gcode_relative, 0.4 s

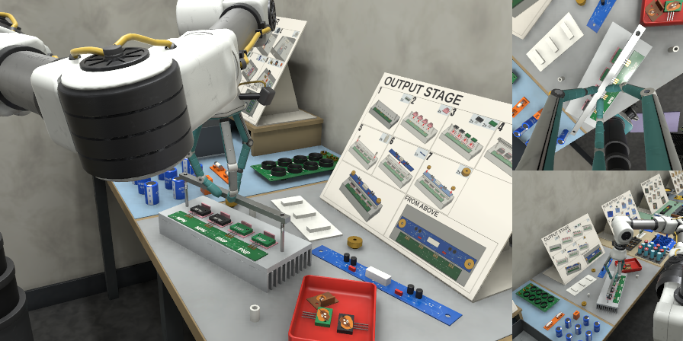R 385 -327 892, 14 1 -99, -98 -16 -14, 20, tips 0 -6 200, 16 15 197, -16 15 197. Base. Camera -59 -1003 1246, 55 75 -36, 80 -59 0

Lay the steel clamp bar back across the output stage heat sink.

G91 G1 X-0.4 Y-0.1 Z-8.7 A0.0 B0.0 C0.0 S5.5
